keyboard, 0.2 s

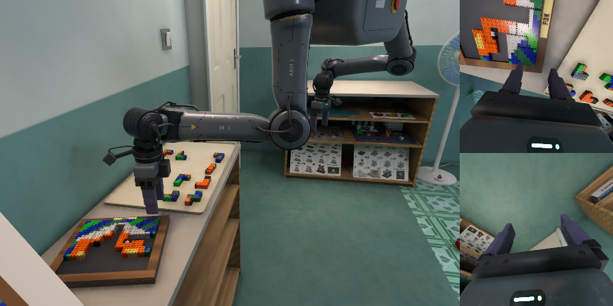R 419 451 1326, 0 100 0, -72 0 -69, 94. L -199 406 619, 0 100 -1, 2 1 100, 51. Base. Camera 481, -1 40 91, 100 2 0

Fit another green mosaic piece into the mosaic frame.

L> d7 f1 w52 e2
